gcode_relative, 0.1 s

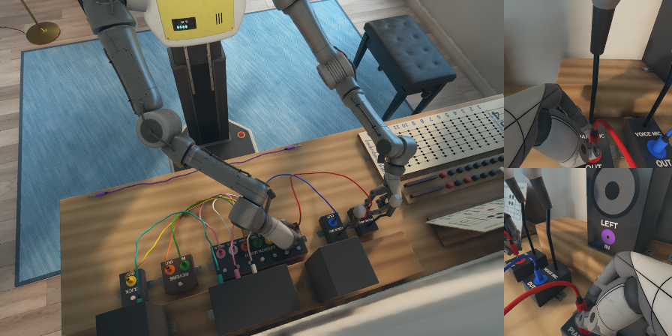R 717 155 87, -24 51 -82, 91 42 -1, 2, tips 16 37 135, 17 62 136, 7 48 68, -11 47 60. L 716 427 86, 7 -59 -81, -98 -21 7, 1, tips 17 -39 134, 20 -63 136, 7 -49 67, -11 -47 60. Base. Camera 947 -97 1074, -44 16 -88, 28 96 4

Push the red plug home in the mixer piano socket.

T1 G91 G1 X0.8 Y-1.1 Z-3.3 A1.9 B0.9 C0.0 S0.0
T1 M100 (index) 0.1 -1.0 -0.5
T2 G91 G1 X-0.2 Y-0.4 Z-3.2 A0.0 B0.0 C0.0 S0.0
T2 M100 (index) -0.4 -1.1 0.4
